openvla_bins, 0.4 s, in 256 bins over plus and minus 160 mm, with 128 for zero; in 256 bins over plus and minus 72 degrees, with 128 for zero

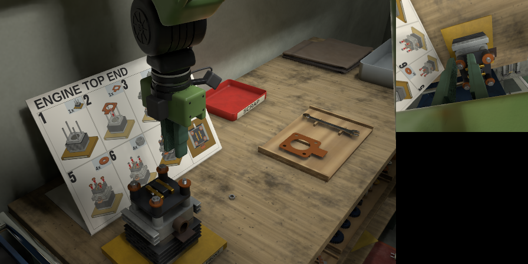R -41 39 712, 2 84 54, 72 36 -59, 19. Base. Camera 614, -1 -84 -54

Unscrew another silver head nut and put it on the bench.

81 148 94 129 162 149 47 128 128 128
